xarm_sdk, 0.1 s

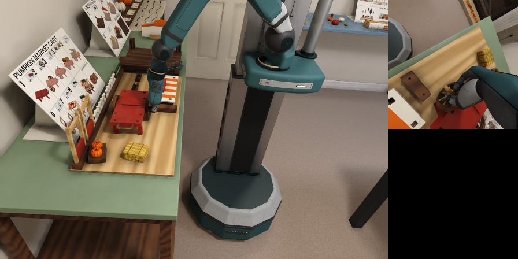R 190 -472 881, -52 -31 -79, 83 3 -56, 0, tips 21 42 121, 17 64 108, 5 40 64. Base. Camera 1096 -311 1501, -77 2 -63, -4 100 8
arm.set_servo_cartesian([190.3, -471.7, 881.3, -144.7, 13.7, 102.0])
arm.set_gripper_position(0)
arm.move_thumb(21.0, 42.1, 121.3)
arm.move_index(17.5, 64.3, 108.3)
arm.move_middle(5.4, 40.0, 63.9)
base.move(0.0, 0.0, 0.0)

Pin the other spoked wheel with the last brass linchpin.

arm.set_servo_cartesian([190.0, -471.7, 881.4, -144.8, 13.7, 101.9])
arm.set_gripper_position(9)
arm.move_thumb(22.2, 34.1, 119.8)
arm.move_index(17.5, 63.0, 108.1)
arm.move_middle(5.4, 40.0, 63.8)
